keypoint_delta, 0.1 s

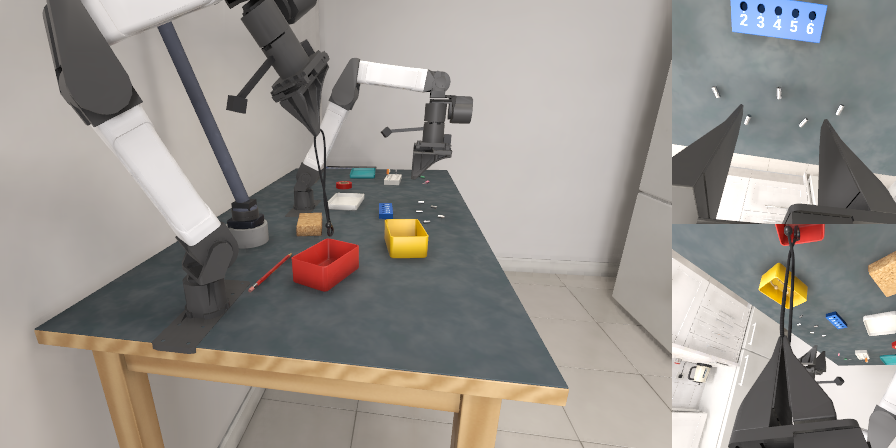R -39 44 640, 50 81 30, -76 25 60, 1. L 222 203 1044, -4 100 -1, 20 2 98, 75. Camera 1171, -1 32 95, 100 2 0

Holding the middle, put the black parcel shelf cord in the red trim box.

R498500502495501507501499500 L500500500
